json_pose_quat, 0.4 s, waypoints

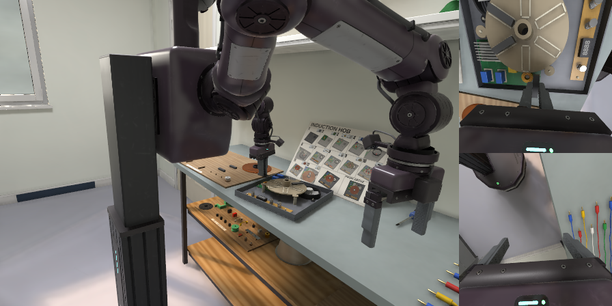R 201 -520 213, 0 0 -100, 97 -25 0, 110. L 452 105 83, 8 -3 -100, -99 -13 -8, 12. Base. Camera -275 -693 466, 55 79 -27, 83 -56 2
{"right": {"position": [0.201, -0.520, 0.213], "rotation": [0.002, 0.790, 0.613, -0.001], "gripper": 0.110}, "left": {"position": [0.452, 0.105, 0.083], "rotation": [0.018, -0.752, 0.657, -0.041], "gripper": 0.012}, "base": [0.000, 0.000, 0.000]}

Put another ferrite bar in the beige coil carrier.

{"right": {"position": [0.201, -0.521, 0.213], "rotation": [0.002, 0.790, 0.613, 0.001]}, "left": {"position": [0.491, -0.008, 0.103], "rotation": [0.018, -0.753, 0.656, -0.044], "gripper": 0.009}}
